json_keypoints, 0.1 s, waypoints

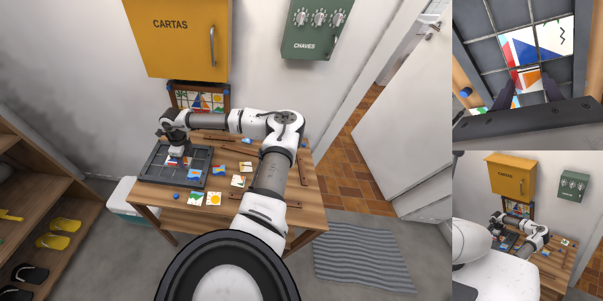R 697 191 38, 0 0 -100, 99 -13 0, 53. Base. Camera 248 1 629, 65 1 -76, 2 -100 0
{"arm": {"points": [697.6, 191.1, 157.8, 661.2, 195.5, 37.9, 733.6, 186.2, 37.7]}, "base": [0.0, 0.0, 0.000]}

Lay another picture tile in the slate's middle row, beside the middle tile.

{"arm": {"points": [697.6, 191.1, 158.0, 655.4, 196.3, 38.0, 739.4, 185.4, 37.9]}, "base": [-0.4, -0.2, 0.000]}
